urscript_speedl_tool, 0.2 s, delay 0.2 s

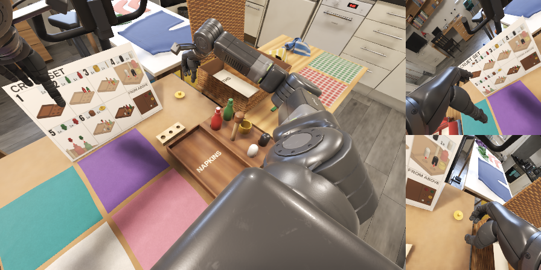R -39 439 630, -1 100 -2, -48 1 88, 36, tips 15 21 125, 24 72 125, 6 72 126, -10 40 67, -22 39 60. L -339 268 322, 0 100 -1, 72 -1 -70, 96, tips 15 12 123, 21 -106 124, 4 -106 125, -13 -107 122, -28 -104 102. Base. Head -46 52. Camera 612, 2 80 60, 100 -3 0

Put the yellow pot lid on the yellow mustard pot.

speedl(in_tool([0.036, 0.137, 0.104, 0.00, 0.00, 0.08]), a=5) # right
rq_move(158) # right
set_thumb([0.000, 0.000, 0.000]) # right
set_index([0.000, 0.000, 0.000]) # right
set_middle([0.000, 0.000, 0.000]) # right
set_ring([0.000, 0.000, 0.000]) # right
set_little([0.000, 0.000, 0.000]) # right
speedl(in_tool([0.000, 0.000, 0.000, 0.00, 0.00, 0.00]), a=5) # left
rq_move(0) # left
set_thumb([0.000, 0.000, 0.000]) # left
set_index([0.000, 0.000, 0.000]) # left
set_middle([0.000, 0.000, 0.000]) # left
set_ring([0.000, 0.000, 0.000]) # left
set_little([0.000, 0.000, 0.000]) # left
set_base([0.000, 0.000, 0.00])
set_head([0.00, 0.00])
